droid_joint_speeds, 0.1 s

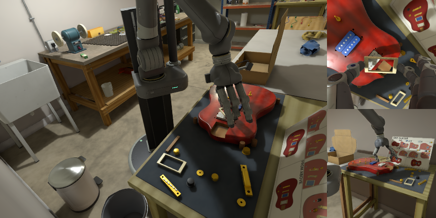R joints -10 6 15 121 -15 45 25, 507 205 969, 24 10 -97, 96 -16 22, 88, tips 0 -58 176, 30 95 176, 0 53 178, -30 95 176. Torso joints 674. Base. Camera 995 -121 1386, -81 13 -58, 24 96 -11

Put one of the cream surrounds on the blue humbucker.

[-0.07, 0.02, 0.13, -0.04, -0.09, 0.21, -0.58, 0.53, 0.000, 0.000, 0.000, 0.000, 0.000, 0.000, 0.000, 0.000, 0.000, 0.000, 0.000, 0.000, 0.000, 0.000, 0.000, 0.00]
